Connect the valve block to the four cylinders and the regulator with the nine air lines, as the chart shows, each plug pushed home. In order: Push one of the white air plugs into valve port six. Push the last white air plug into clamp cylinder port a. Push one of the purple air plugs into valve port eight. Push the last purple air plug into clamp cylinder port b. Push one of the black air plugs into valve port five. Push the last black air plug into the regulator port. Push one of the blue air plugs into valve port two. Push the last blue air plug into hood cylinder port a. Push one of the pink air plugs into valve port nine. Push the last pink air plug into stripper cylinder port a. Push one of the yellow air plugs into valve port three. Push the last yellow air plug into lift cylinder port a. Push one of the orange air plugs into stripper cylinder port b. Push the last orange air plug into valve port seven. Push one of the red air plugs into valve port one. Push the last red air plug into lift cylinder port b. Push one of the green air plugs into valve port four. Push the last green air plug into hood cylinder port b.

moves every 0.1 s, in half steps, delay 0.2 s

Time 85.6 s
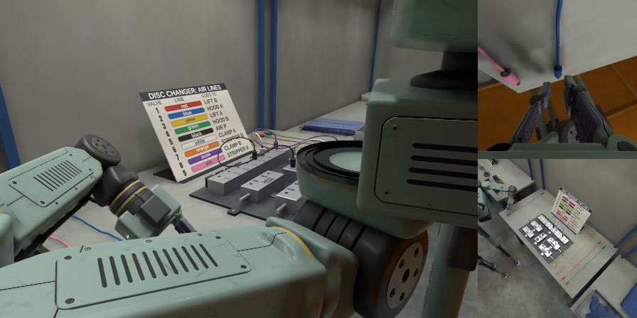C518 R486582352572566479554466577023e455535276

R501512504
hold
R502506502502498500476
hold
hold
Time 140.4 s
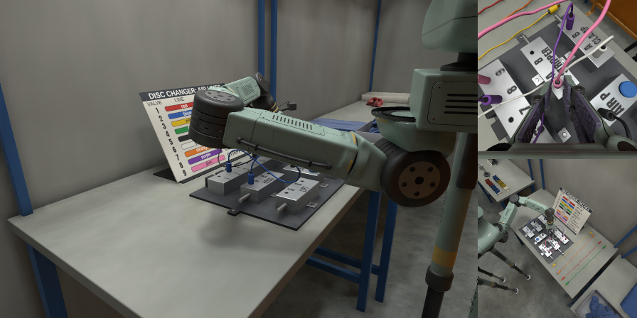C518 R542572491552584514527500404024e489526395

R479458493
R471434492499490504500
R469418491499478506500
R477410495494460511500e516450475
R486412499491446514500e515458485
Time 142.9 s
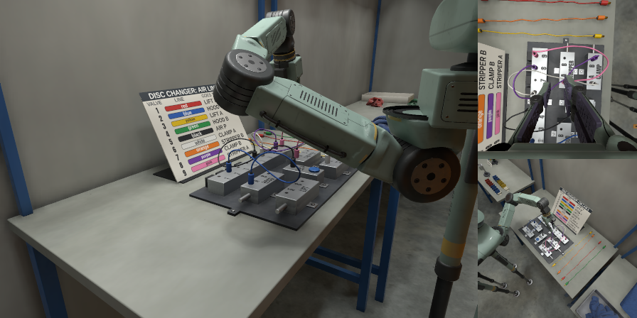C518 R542535495518594528584500445024e505510397

B479463512
B478461512
B476459512
B475456513
B474455514
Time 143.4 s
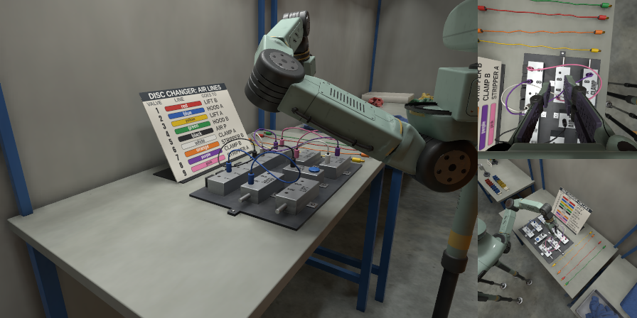C518 R554535505517594529586500449024e521510406

B474453514
B473453514
B474454514
B474455514
B474455514
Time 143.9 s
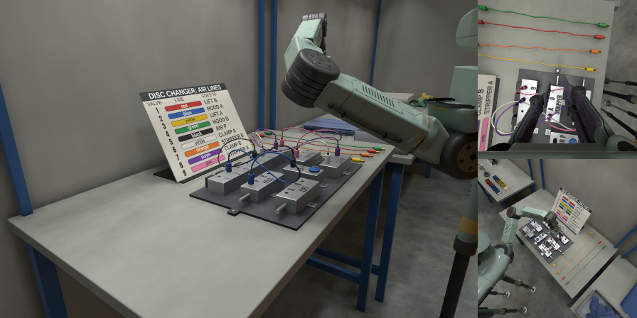C518 R570535519515594530589500454024e541510417

B475455514
B476458513
B477460512
B478462511
B480466510
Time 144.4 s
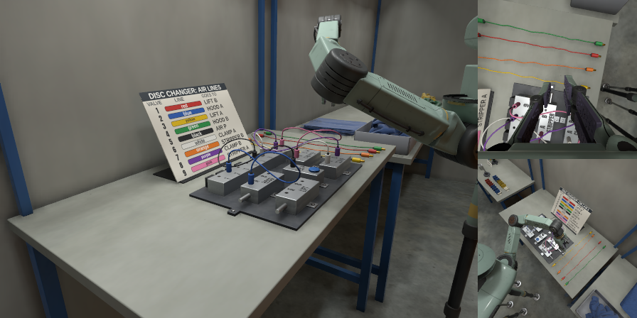C518 R583535532514594531591500458024e559510428

B482468510
B484472509
B486475508
B488479506
B490483505
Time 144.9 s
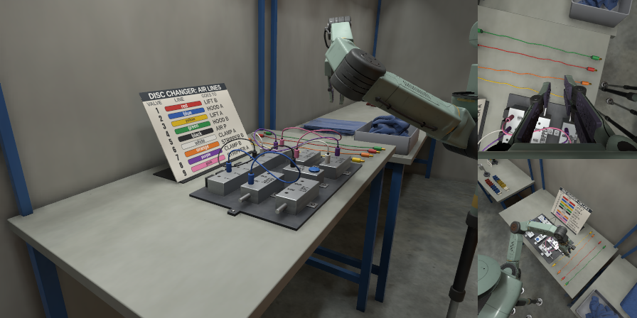C518 R591535540513594531592500461024e571510437

B493488504
B495492503
hold
hold
hold
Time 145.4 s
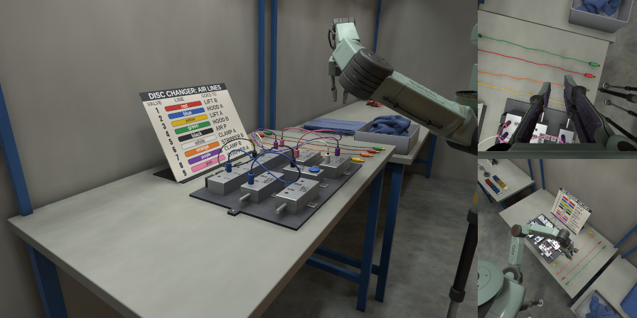C518 R594535543513594531592500462024e576510440

hold
hold
R496500489489490504500e499500516
R493506476474480507500e497502534
R497522467462464506500e500496541
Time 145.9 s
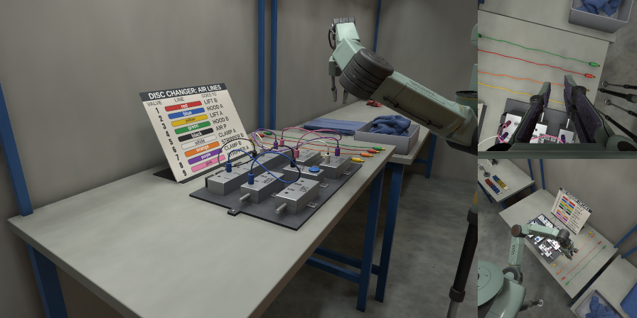C518 R594535542511595529593500464024e575510441

R502542460455452501500e509480535
R510562453450440494500e512476521
R517572450450436485500
R521580449452432477500
R521580449455432470500
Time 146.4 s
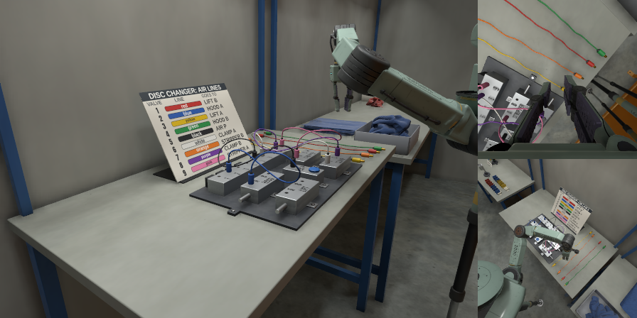C518 R596549530512599490598490515024e577507448

R519578451460436465500
R516574452465440462500
R510562455474450460500
R501550455480460459500
R493536458486474462500
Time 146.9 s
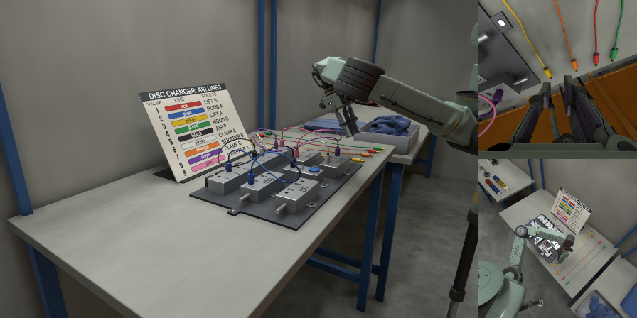C518 R600568518551583477570475566024e573517443

R486522460489486467500e493532468
R486514470493492476500e498516479
R490508479495496485500
R496504491498498491500
hold
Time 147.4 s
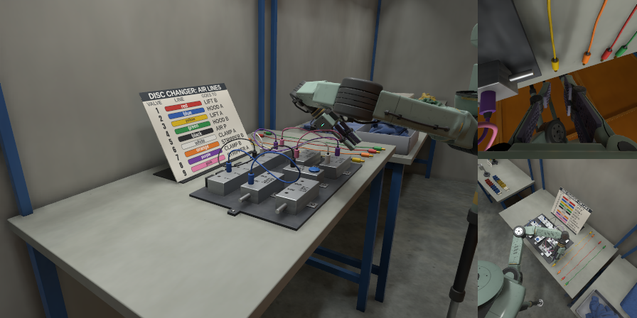C518 R597573510571567478556466576024e570525435

R500500500
hold
hold
R505520505
R512540511
R514550513
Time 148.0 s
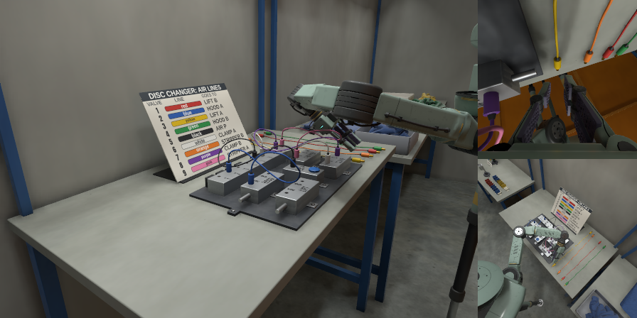C518 R597574510572566478555466576024e570527435

R512546513502500502500
R508534510
R507524508
hold
hold
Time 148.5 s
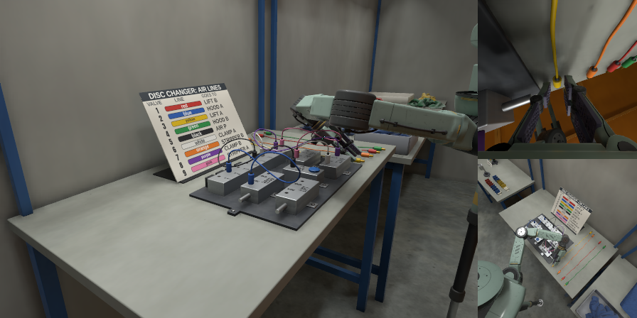C518 R600584513571567478556466576024e569532438

R500504500500498500476
hold
hold
hold
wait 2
R502504502
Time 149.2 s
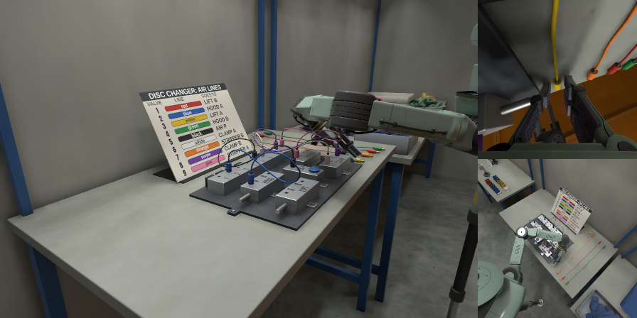C518 R600584513571567478555466576022e569532438

hold
hold
hold
hold
hold
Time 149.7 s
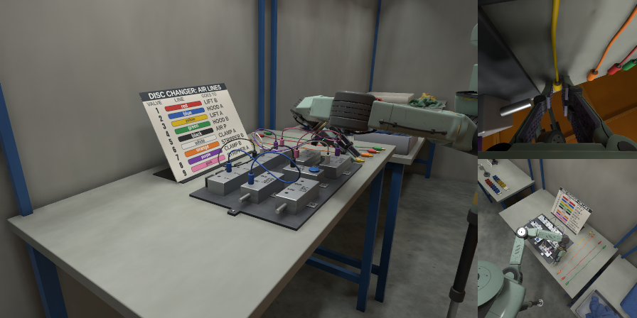C518 R600585513571567478555466576015e568532438

R497480495
R494460491
R495446493
R497444495
R498444500
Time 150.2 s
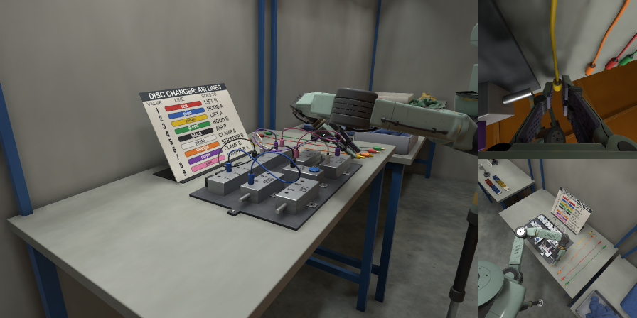C518 R599578512571567479555466576014e569529436

R498444500
R500438500
R498434498500500502500
R495426495500496508500
R490416492503490515500
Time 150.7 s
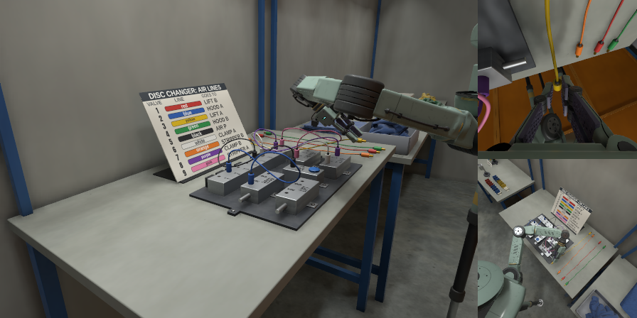C518 R599562512571568479555466576014e572521436

R484410486505484526500e526452465
R478406479505478536500e524468456
R469406473504472548500e526468452
R458408469504468556500e537458453
R440410465506464567500e541456453
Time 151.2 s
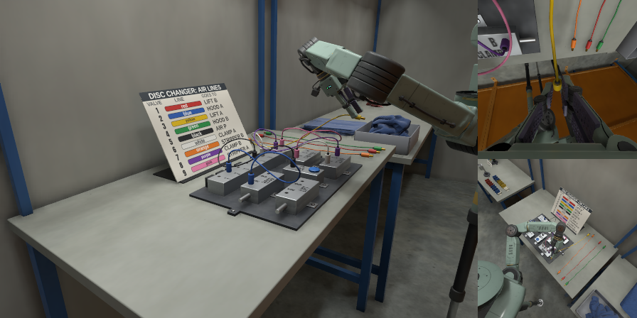C518 R593537507548588494548480585014e578510427

R422424463506462569500e549452453
R396436462505460571500e553448452
R381450463505460571500e536472463
R370464466504460566500e523488470
R363478469503460562500e518494475
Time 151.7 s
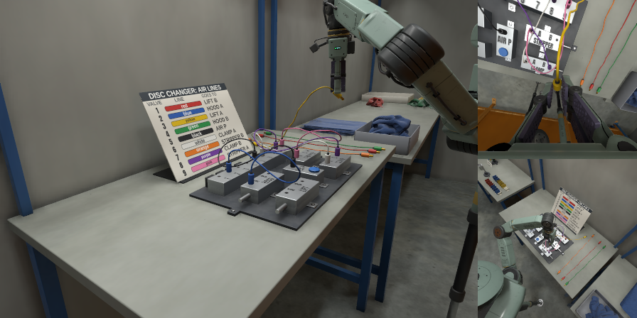C518 R569519497489599506523496597014e589499415

R360490468500460559500e503506484
R362502467498462557500e499512487
R366520466497468551500e483530492
R375534463494472546500e479536492
R389552464495478536500e482536488
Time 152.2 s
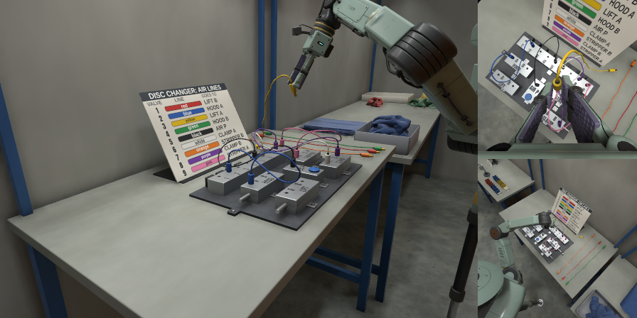C518 R537518490447585496493500600014e590501411

R403564465494484527500e487530485
R420576465494490519500e488536479
R434584464496494511500
R446590466499498506500
R455586470
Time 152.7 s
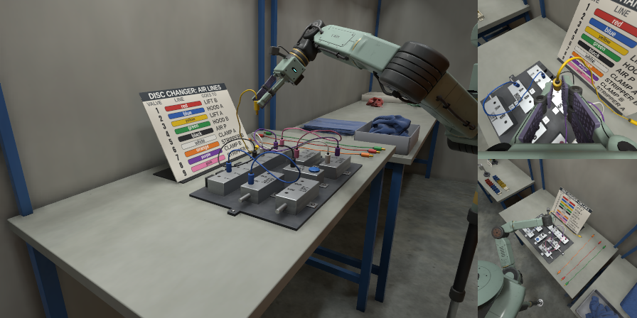C518 R513534480431571484479501598014e586510407

R461584473
R462578476498500502500
R468566479
R474554480
R483538486
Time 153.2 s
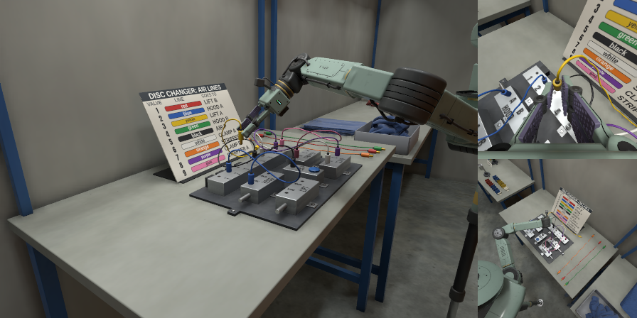C518 R502555473430569483478501598014e584521402

R488526491
R495514495
hold
R500500500
hold
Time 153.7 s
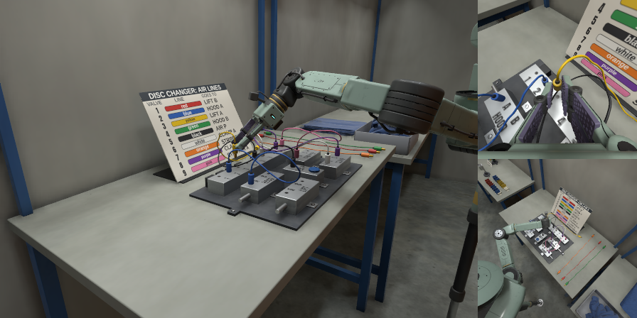C518 R500560471430569483478501598014e584524401

hold
hold
R509516508
R517530514
R514536511
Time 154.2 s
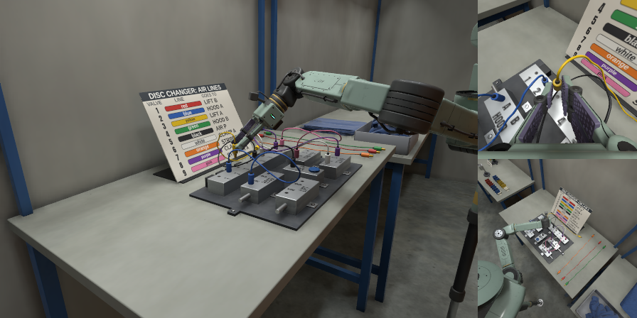C518 R500561472430569484478501598014e583524401

R505530505
R502520502
R500512498
R493504484
R486502468
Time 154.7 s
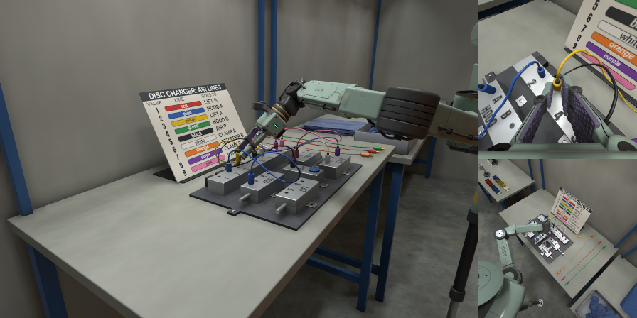C518 R502568473430569483478501598014e582527401

R484500460
R485500464
R496498491
R508496520
R515496534
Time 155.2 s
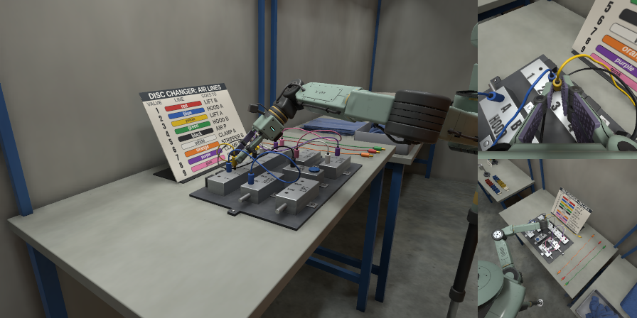C518 R500568467430570484478501598014e585528397

R512496529
R506498518
R503500507
hold
hold
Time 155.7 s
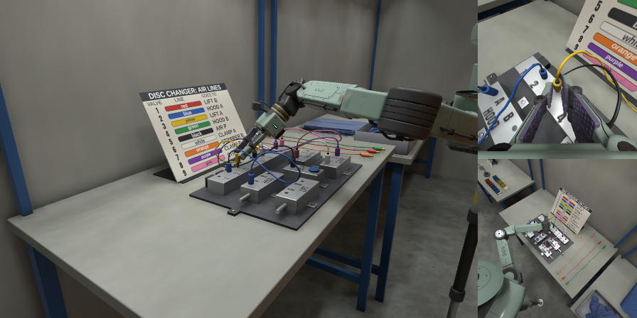C518 R502567472430569483478501598014e583527400

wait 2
R500502502
R500506502
R500512502
R500516500
R500518500
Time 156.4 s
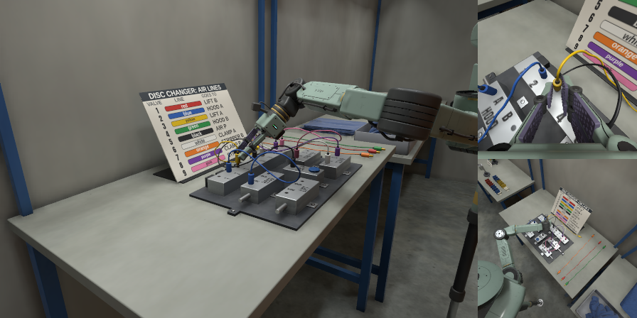C518 R502568472430569483478501598014e583528400

R498522502
R498524502503502497500
R498520500505502487500
R498520500507500475500
R498522502507500467500
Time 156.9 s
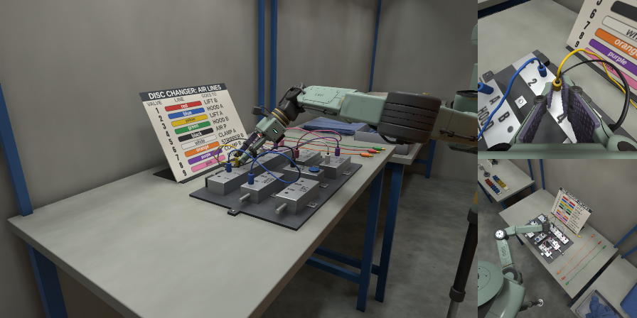C518 R502571472432572485479501598015e583529400

R498518502507500467500
R498520502505500477500
R498524502
hold
hold
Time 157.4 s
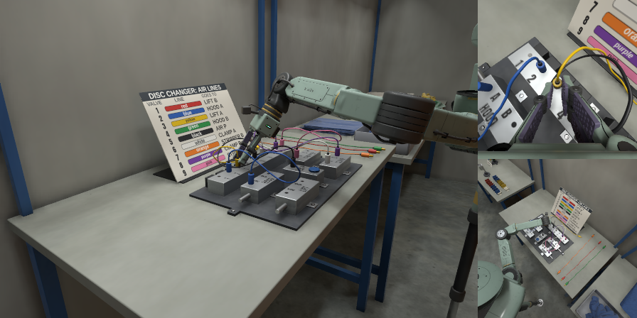C518 R501571472445582487478501598014e581529402

R498514502
R500506500
R500502500
R500500500501500496510
R500500502500500498509
hold
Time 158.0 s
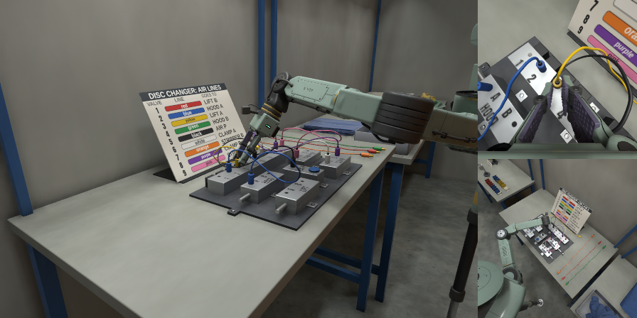C518 R501571472446583487478501598014e581529403

hold
R502496500
R512478502
R523456505500500498500
R529430508502498490500
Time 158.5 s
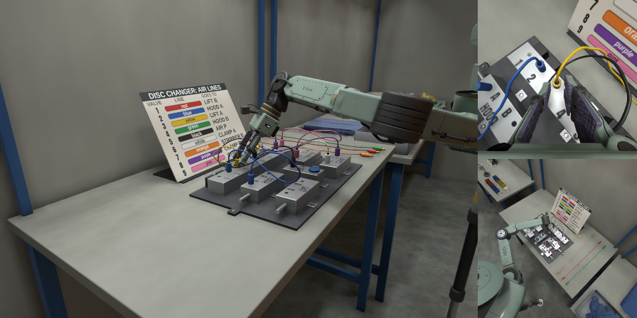C518 R502569472447584487478501598024e581528403

R524414511506492481500
R509408516511486466500
R495410522516482452500
R494422548523472450500
R501436580529464451500
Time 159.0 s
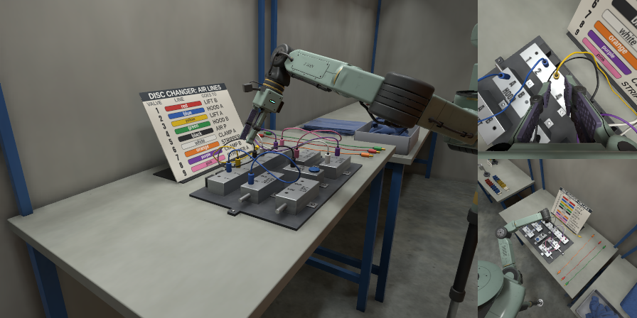C518 R506550475463592490472500596024e579518414

R512458609529458461500
R519482623528456475500
R524498630526454483500
R526506630527454489500
R525510632528456494500
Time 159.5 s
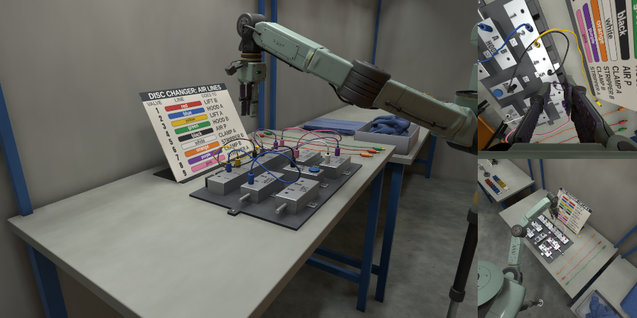C518 R510538502499599511437491577024e573516443

R525516632529458496500
R524530626529462498500
R525546624531464500500e484550497
R524566609530470502500
R520584590530476504500
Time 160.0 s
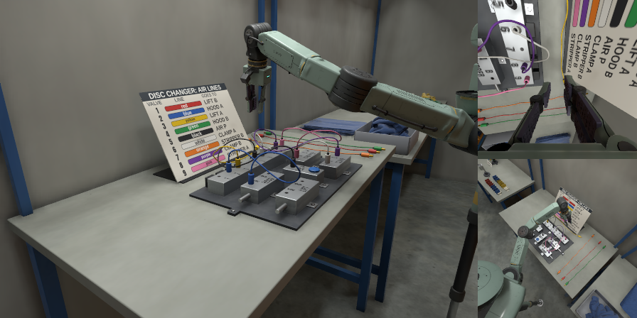C518 R516545536495594534414479546024e570523449

R517590565525484505500
R514588548521492507500
R509576533517496506500
R507564526513496505500
R505546517509498504500
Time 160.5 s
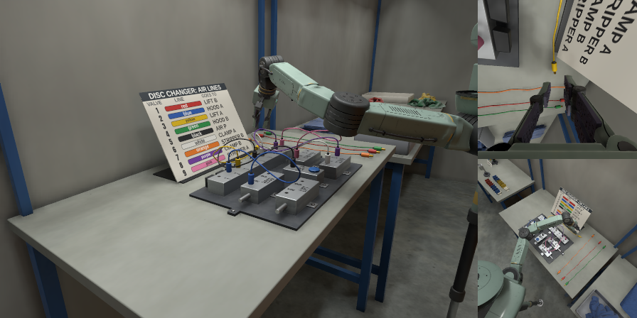C518 R521564552487586550410469529024e567539443

R505530513
R503518507504500501500
hold
hold
hold
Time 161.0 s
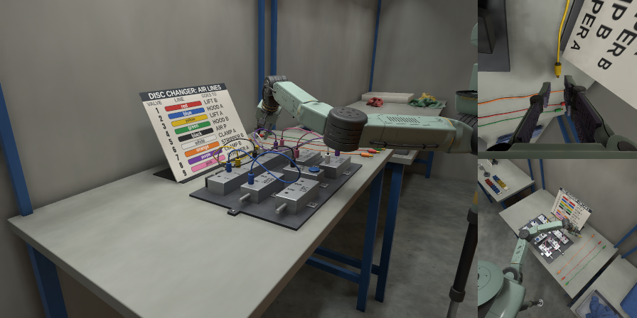C518 R522573556484582555410465526024e566544441

hold
hold
Re503466495
Re508434491
Re512420492
Re515424497
